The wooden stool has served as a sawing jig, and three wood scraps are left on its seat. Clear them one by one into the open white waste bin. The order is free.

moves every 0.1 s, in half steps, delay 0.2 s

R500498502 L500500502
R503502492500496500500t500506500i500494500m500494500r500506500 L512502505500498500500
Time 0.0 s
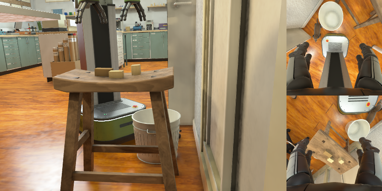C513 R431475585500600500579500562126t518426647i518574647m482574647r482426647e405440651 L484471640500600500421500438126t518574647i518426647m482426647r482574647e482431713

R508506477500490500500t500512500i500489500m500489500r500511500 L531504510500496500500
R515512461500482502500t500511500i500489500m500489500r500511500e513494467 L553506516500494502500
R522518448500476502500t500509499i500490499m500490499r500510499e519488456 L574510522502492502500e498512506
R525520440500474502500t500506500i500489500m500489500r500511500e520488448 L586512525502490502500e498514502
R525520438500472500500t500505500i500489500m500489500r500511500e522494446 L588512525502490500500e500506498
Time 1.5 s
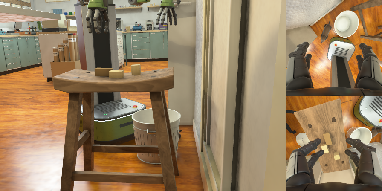C513 R447488545496600502530500595064t518457647i518537647m482537647r482463647e419435616 L539479655494600503436498423126t518574647i518426647m482426647r482574647e488432708

R515510461498482500500t500500501i500509501m500509501r500491501 L554506518502494498500
R510506471498486500500t500499500 L541504513502494500500
R505504486498492500500 L525502508
hold
hold
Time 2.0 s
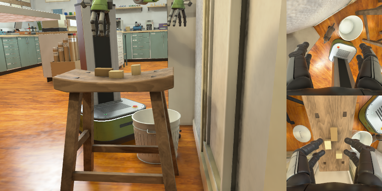C513 R451492534494600501513500599057t518463647i518536647m482536647r482464647e424430605 L554481659493600504441499419126t518574647i518426647m482426647r482574647e497431703

L498498502
R498498500
hold
R500500500 L500500500
R500508502e500512498 L500508502e500504500
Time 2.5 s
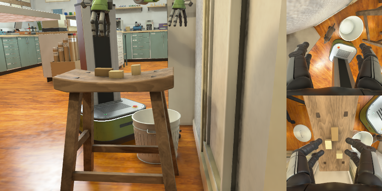C513 R451492533494600501513500599060t518462647i518538647m482538647r482462647e425430604 L555481659494600504441500419126t518574647i518426647m482426647r482574647e498431702

R498520502e500526498 L498522502e500518500
R498536502e500536498 L498536502e500534500
R500548502e500542498 L500546500e500542500
R500552502e500546498 L500550500e500546500
R500546502e500546498 L500548502e500548500
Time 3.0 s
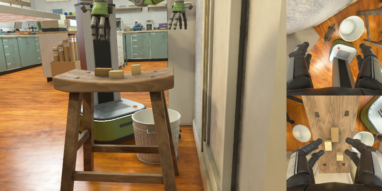C513 R451497533494600500513500599060t518462647i518538647m482538647r482462647e425435604 L555486659494600504441500419126t518574647i518426647m482426647r482574647e498435702

R498540502e500544498 L500542502e500546500
R498542502e500544498 L498542502e500546500
R498542502e500544498 L498542502e500546500
R500542502e500544498 L498544502e500546500
R500542500e500544498 L500542502e502544500
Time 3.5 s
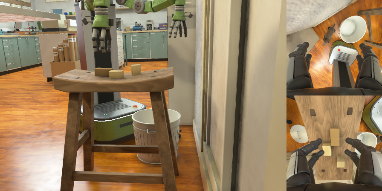C513 R451511533494600501513500599060t518462647i518538647m482538647r482462647e425447604 L555499659494600504441500419126t518574647i518426647m482426647r482574647e498447702

R500542500e500544498 L500542502e502544498
R498536502e500542498 L500536500e502542498
R500522502e500532498 L498524500e502530498
R500508502
hold
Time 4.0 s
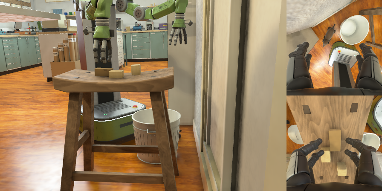C513 R451521533494600501513500599060t518462647i518538647m482538647r482462647e425459604 L555510659494600504441500419126t518574647i518426647m482426647r482574647e498459702

L500500502
hold
hold
R498524504500498500500
R498548506
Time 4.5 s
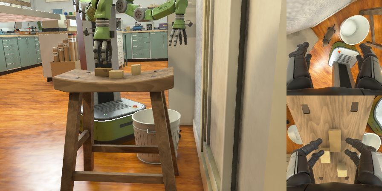C513 R451522533494600500513500599060t518462647i518538647m482538647r482462647e425461604 L555511659494600504441500419126t518574647i518426647m482426647r482574647e498461702

R500554504
R500544502500500498500
R500532502
R498520502
R500508500
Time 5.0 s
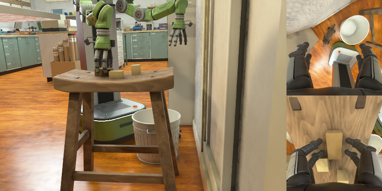C513 R451533534495600501512499599060t518462647i518538647m482538647r482462647e425464604 L555511659494600504441500419126t518574647i518426647m482426647r482574647e498461702

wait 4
R498498502
hold
R498498502
hold
hold
